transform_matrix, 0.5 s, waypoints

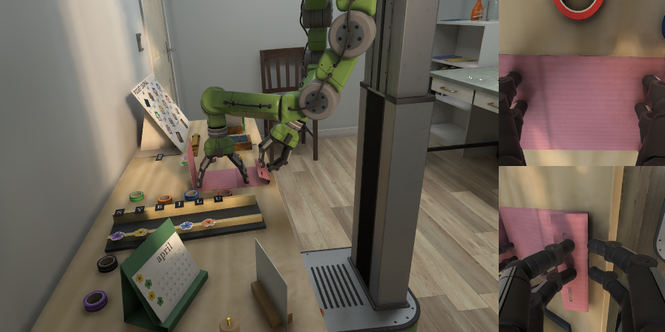R 281 -25 29, 56 1 -83, -83 -1 -56, 13, tips 19 -15 147, 18 14 147, -18 14 147, -18 -14 146. L 430 32 13, 0 0 -100, 100 0 0, 126, tips 18 74 146, 18 -74 147, -18 -74 146, -18 74 146. Base. Camera 386 1067 503, -4 -92 -40, -100 7 -7
right matrix: 0.010 -0.825 0.564 0.281 -1.000 -0.007 0.008 -0.025 -0.002 -0.565 -0.825 0.029; gripper: 0.013; thumb: 0.019 -0.015 0.147; index: 0.018 0.014 0.147; middle: -0.018 0.014 0.147; ring: -0.018 -0.014 0.146
left matrix: -0.004 1.000 0.001 0.430 1.000 0.004 0.001 0.032 0.001 0.001 -1.000 0.013; gripper: 0.126; thumb: 0.018 0.074 0.146; index: 0.018 -0.074 0.147; middle: -0.018 -0.074 0.146; ring: -0.018 0.074 0.146
base: 0.000 0.000 0.000

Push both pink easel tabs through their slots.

right matrix: 0.009 -0.844 0.536 0.290 -1.000 -0.007 0.006 -0.025 -0.002 -0.536 -0.844 0.021; thumb: 0.019 -0.014 0.147; index: 0.018 0.015 0.147; middle: -0.018 0.015 0.147; ring: -0.018 -0.014 0.147
left matrix: -0.004 1.000 0.003 0.427 1.000 0.004 0.002 0.033 0.002 0.003 -1.000 0.005; gripper: 0.117; thumb: 0.018 0.072 0.147; index: 0.018 -0.068 0.149; middle: -0.018 -0.069 0.148; ring: -0.018 0.072 0.148
